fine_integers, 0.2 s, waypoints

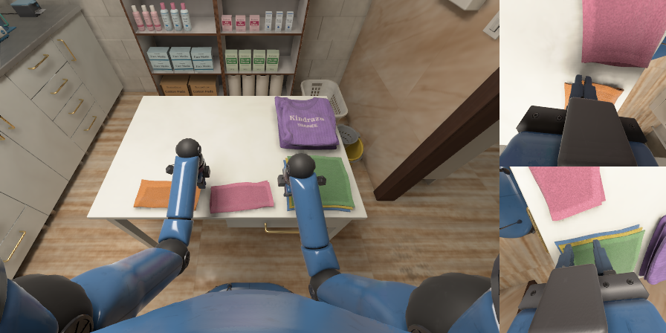R 489 -142 887, 23 0 -97, 97 4 23, 39. L 534 194 839, 1 0 -100, -100 2 -1, 6. Base. Head 0 55. Camera 102 0 1582, 57 0 -82, 0 -100 0
48914,-14238,88715,20533,21358,2462,3892,53360,19387,83871,-21971,22427,-102,575,0,0,0,-24,9596

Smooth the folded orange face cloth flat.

47883,-15044,89113,20467,21153,2668,3892,53154,19711,83918,-21854,22558,-82,788,-1,6,1,-29,9595
